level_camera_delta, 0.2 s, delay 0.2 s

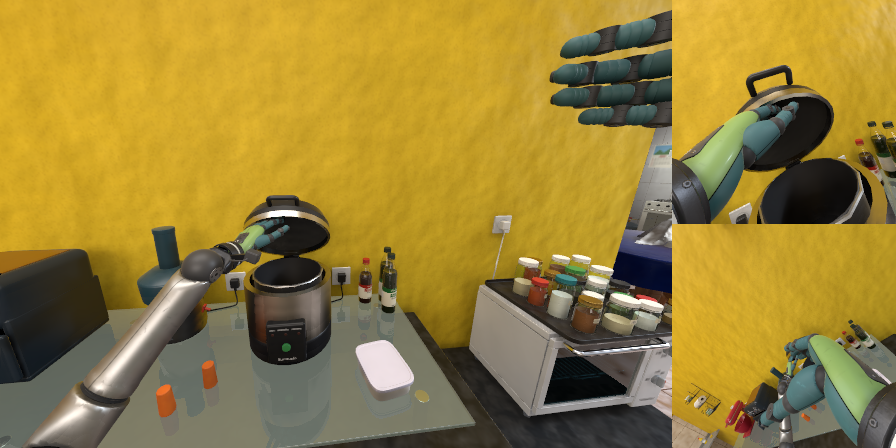R 175 -78 147, -98 1 20, 19 -8 98, 96, tips 15 -12 123, 21 106 124, 4 106 125, -13 107 122, -28 104 102. L -173 226 631, 41 59 70, -1 77 -64, 27, tips 69 -88 87, 32 -128 111, 4 -131 121, -21 -129 112, -45 -108 97. Camera 1503, 0 24 97, 100 0 0

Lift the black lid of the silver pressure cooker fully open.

R500500499500500500500 L489428565498492503505t500500500i500500500m503488491r500500500l500500500
